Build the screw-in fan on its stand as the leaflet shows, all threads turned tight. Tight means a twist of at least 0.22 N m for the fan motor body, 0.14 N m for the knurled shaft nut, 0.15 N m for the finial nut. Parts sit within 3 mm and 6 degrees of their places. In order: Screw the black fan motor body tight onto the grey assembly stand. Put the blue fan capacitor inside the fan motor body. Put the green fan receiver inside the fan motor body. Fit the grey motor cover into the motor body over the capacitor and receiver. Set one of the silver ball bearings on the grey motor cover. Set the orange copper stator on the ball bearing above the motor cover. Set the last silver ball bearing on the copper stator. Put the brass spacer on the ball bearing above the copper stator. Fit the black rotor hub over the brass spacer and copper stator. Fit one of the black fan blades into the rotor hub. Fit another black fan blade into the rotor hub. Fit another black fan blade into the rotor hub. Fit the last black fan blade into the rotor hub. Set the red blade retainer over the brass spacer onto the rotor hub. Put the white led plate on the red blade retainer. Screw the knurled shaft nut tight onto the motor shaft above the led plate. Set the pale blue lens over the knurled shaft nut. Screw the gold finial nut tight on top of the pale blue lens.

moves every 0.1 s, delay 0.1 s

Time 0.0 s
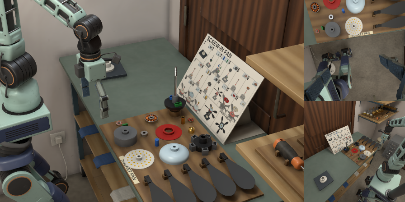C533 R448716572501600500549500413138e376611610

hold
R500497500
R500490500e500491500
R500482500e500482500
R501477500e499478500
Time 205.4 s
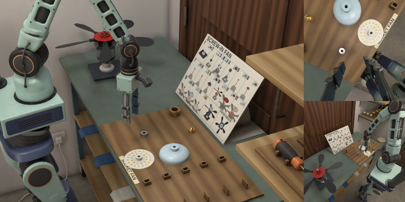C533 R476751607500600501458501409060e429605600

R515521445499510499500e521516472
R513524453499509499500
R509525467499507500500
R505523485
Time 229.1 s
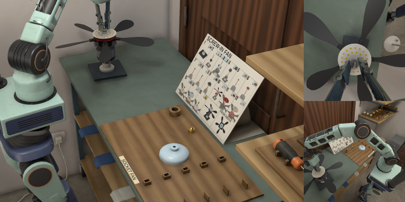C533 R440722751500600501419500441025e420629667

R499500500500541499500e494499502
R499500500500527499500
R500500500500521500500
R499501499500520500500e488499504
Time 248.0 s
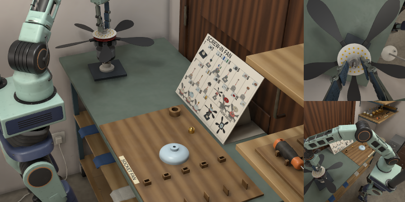C533 R439723751500600501455501411039e413628669

R500500500499445500500
R500500500499444500500
R500500500500444501500e516503495
R500500500500445501500
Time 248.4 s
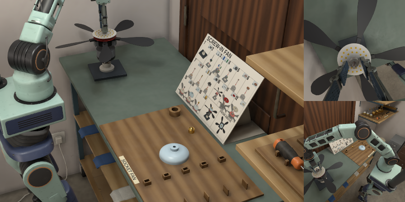C533 R439723751500600501538500407039e418628668

R500500500500444500500
R499500500500444500500
R500501499500444500500
R501501500500445500500
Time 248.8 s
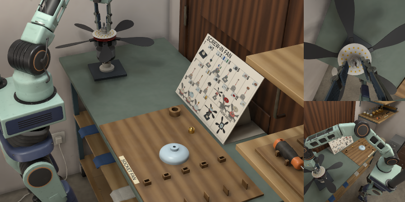C533 R439722751500600501595501468039e424630666

R500500500499444500500
R500499500499444500500
R500500500500444500500
R500500500500444500500
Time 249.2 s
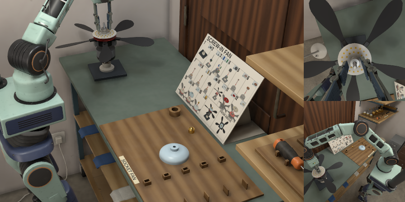C533 R439722751500600500587500549039e429632665

R500500500500444500500
R500501500500444500500e514508497
R500501500500444500500
R500500500500444500500
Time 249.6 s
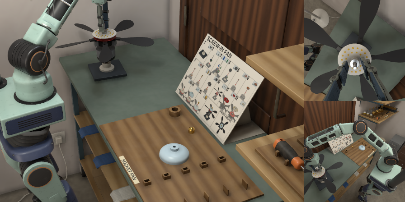C533 R439723751500600501521499598039e434634664

R500500500500444500500
R500500500500445500500
R500500500499444500500
R500500500500444500500
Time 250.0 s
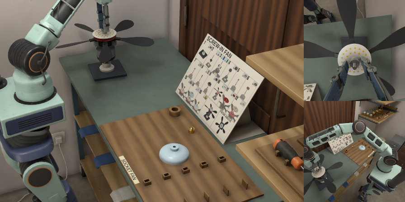C533 R439722751500600501440499580039e439638663

R500500500500446500500
R501500500500465500500
R500500501
hold
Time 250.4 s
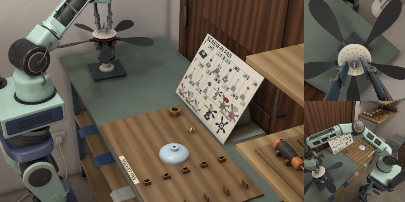C533 R440722751500600501402499520039e442641663

R499500499500500500500
R500500500
hold
R500501500500500500461
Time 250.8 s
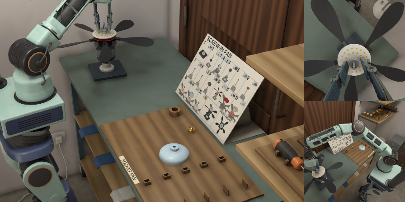C533 R439722751500600501402499519039e442640663

hold
hold
hold
hold
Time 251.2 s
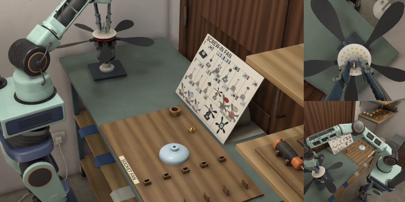C533 R440723750500600501402499519026e442641663

hold
R500499500500503500500
R499499500500522500500e499499501
R499500500500543500500
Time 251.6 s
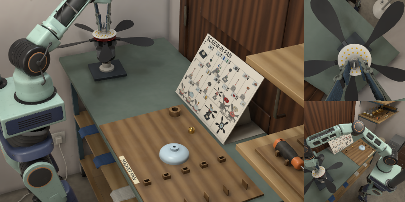C533 R440723750500600501402499520026e442640663

R499500500500553500500
R499500500500555500500
R499500500500556500500
R499499500500556500500
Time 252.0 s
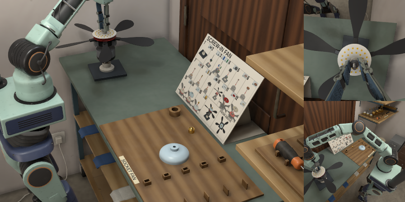C533 R439723751500600501441499581025e439638663

R499499500500555500500
R500499500500556500500
R500499500500556500500
R500499500500555500500e492495501
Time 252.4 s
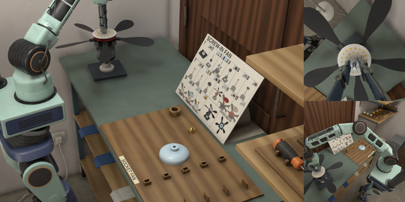C533 R439723751499600501522499597025e434634664

R500500500500555500500
R500500500500555500500
R500500499500556499500
R500500499500556500500
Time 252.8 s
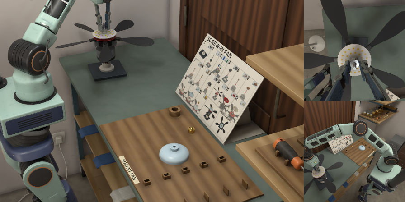C533 R439723751499600501587500549025e429632666

R500500499500555500500
R500500499500555499500
R500500499500556500500
R500500499500556500500
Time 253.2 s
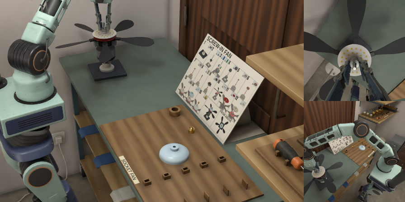C533 R440723751499600501594501467025e424630667

R500500499500556499500
R500500499500555500500
R499500499500555500500
R499500499500555500500
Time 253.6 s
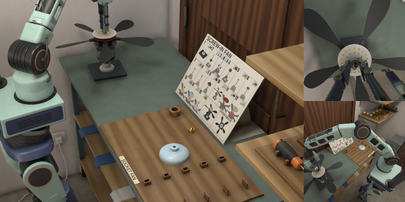C533 R440723751499600501537501407025e419629668

R499500499500556500500e491499502
R499500499500556500500
R499500499500556500500
R499500499500555500500
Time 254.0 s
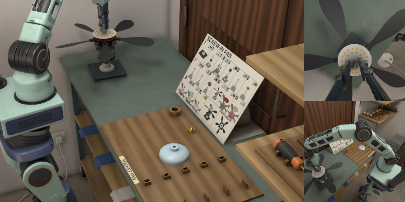C533 R440723751500600501456501410025e414628669

R499500499500555500500
R499500499500555500500
R499500499500544500500
R499500499500530500500
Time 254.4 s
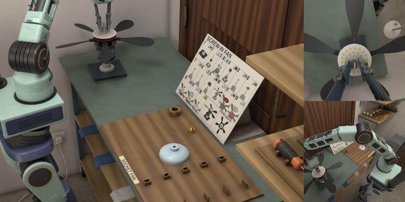C533 R440723751500600501404500473025e409628671

R499500499500523500500
R499500499500522500500
R499500499500514500500
hold
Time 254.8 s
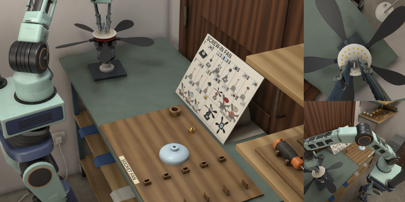C533 R440723750500600501401500514025e406628672

hold
R499500499500500500523
hold
hold
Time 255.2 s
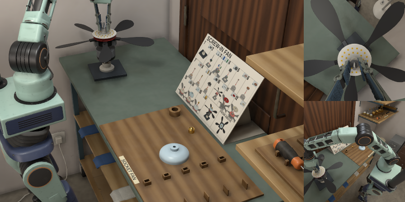C533 R440723750500600501402500518026e406628672

hold
hold
hold
R501499500
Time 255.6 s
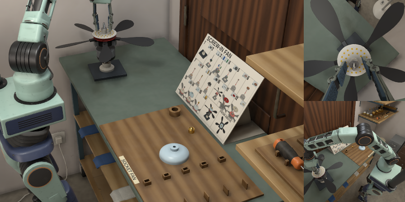C533 R439723750500600501402500518048e406628672

R501492500
R501483500
R503471494
R506464485499498500500
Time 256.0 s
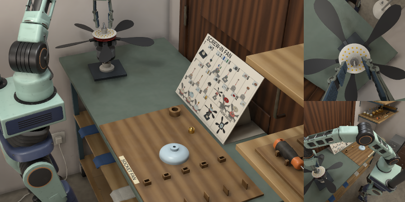C533 R440718750500600501402500518048e406627671

R514476469499495500500
R522496453500492501500
R526509445500491501500
R527514443500491500500
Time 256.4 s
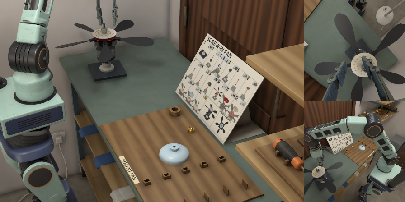C533 R447711734500600501400500509048e407618660

R526517443499491500500
R526516444499491500500
R526516445499491500500
R526516445499491500500
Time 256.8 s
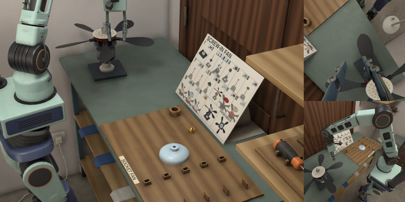C533 R459718709500600501400500495048e410609647

R526517444499491500500
R526517442500491500500
R526516443500491500500
R527516443499491500500
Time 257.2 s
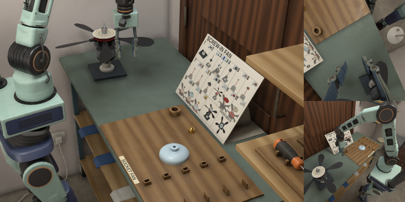C533 R470725684500600501402500481048e414606637

R527517444499490500500
R526516445499490500500
R526516444499491499500
R527516443500491499500
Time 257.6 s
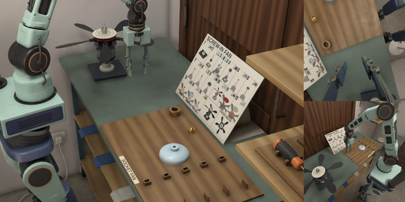C533 R482732659500600500406500467048e420605631

R527516444500491500500e524504483
R526516444499491500500
R527517443499491499500
R527516444500490499500
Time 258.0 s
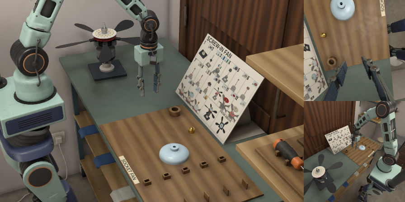C533 R494740634500600500411500454048e430607624

R527516444500490500500
R526516444499491500500
R526516445499491499500
R526517446500491499500
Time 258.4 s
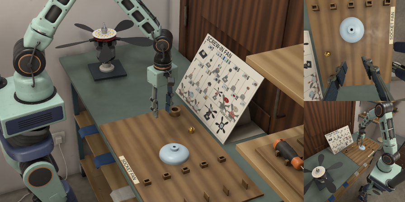C533 R505747608500600500419500442048e443613615

R524520450500492499500
R520523457499493499500
R511523476499496499500
R504520493
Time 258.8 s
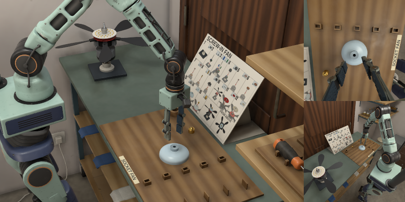C533 R515756588500600500426500433048e454622603

R501511500
R500503501
R499500500500500500500
R500500500
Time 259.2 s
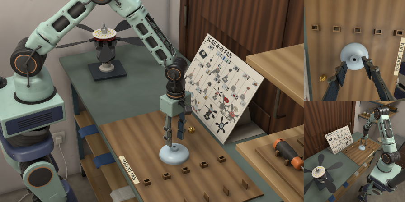C533 R515761587501600500426500433048e457625602

R501501500
R500507501
R500514501
R500518500
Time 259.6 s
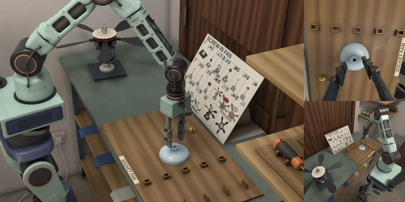C533 R515763588500600500426500433048e458626602

R500517500
R500511500
hold
hold
